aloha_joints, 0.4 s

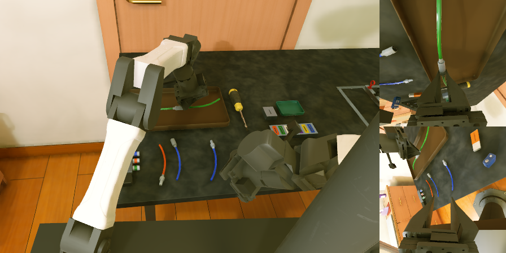R joints 68 -12 137 18 112 -80, 276 -36 150, 55 39 -74, -43 -63 -65, 38. L joints 23 55 49 59 75 -63, 559 84 67, 16 -35 -92, 99 7 15, 12. Camera -144 144 701, 69 -8 -72, -5 -100 6
[0.396, 0.965, 0.847, 1.028, 1.306, -1.091, 0.17, 1.194, -0.209, 2.390, 0.310, 1.950, -1.394, 0.51]

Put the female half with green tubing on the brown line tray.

[0.387, 1.001, 0.808, 1.028, 1.316, -1.106, 0.10, 1.194, -0.209, 2.390, 0.310, 1.950, -1.394, 0.51]
